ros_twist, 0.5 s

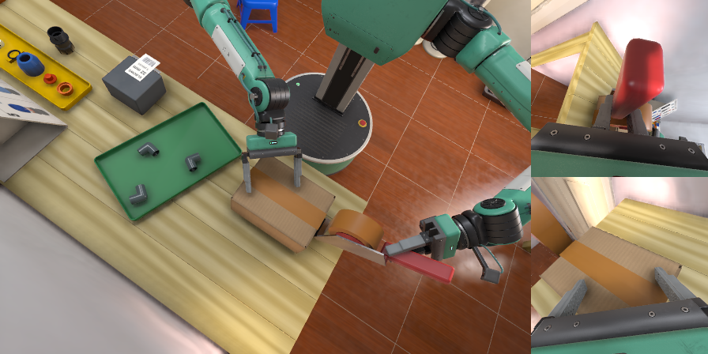R 747 51 112, 58 53 -62, 67 -74 0, 110. L 751 347 174, 70 -59 -39, 0 -55 83, 22. Base. Camera 1000 103 767, -36 -11 -92, -54 83 12

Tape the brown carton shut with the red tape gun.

right_twist: {linear: {x: 0.000, y: 0.000, z: 0.000}, angular: {x: 0.00, y: 0.00, z: 0.00}}
right_gripper: {position: 0.110}
left_twist: {linear: {x: 0.000, y: -0.043, z: 0.019}, angular: {x: 0.29, y: 0.00, z: 0.01}}
left_gripper: {position: 0.000}
cmd_vel: {linear: {x: 0.000, y: 0.000}, angular: {z: 0.000}}
